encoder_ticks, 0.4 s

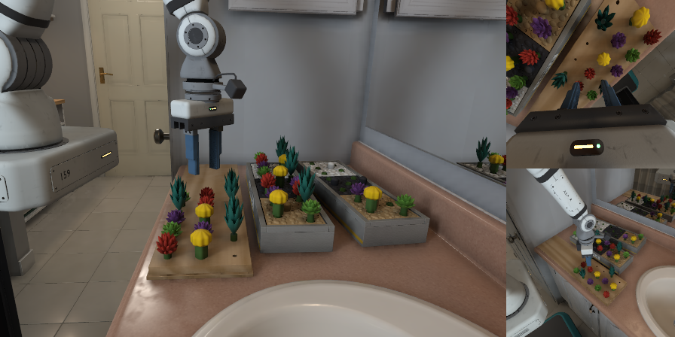R joints 2 21 134 0 25 32, 432 -16 123, 0 0 -100, -57 -82 0, 41. Torso joints 554. Base. Camera 577 -630 302, -8 96 -28, 100 9 2
2076,2286,3568,2047,2337,2417,41,554,0,0,2048

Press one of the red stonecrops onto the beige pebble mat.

2073,2401,3568,2047,2223,2421,41,554,0,0,2048
